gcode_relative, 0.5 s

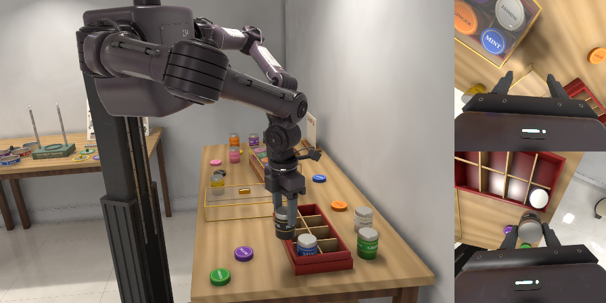R 432 -82 150, 0 0 -100, 74 -67 0, 51. L 319 314 125, 0 0 -100, 92 -40 0, 72. Base. Camera 629 -872 613, -37 87 -33, 93 37 -7

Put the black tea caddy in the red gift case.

T1 G91 G1 X0.7 Y-0.7 Z-0.3 A0.0 B0.0 C0.0 S40.9
T2 G91 G1 X-54.5 Y124.2 Z1.9 A0.1 B-0.1 C-2.2 S72.4
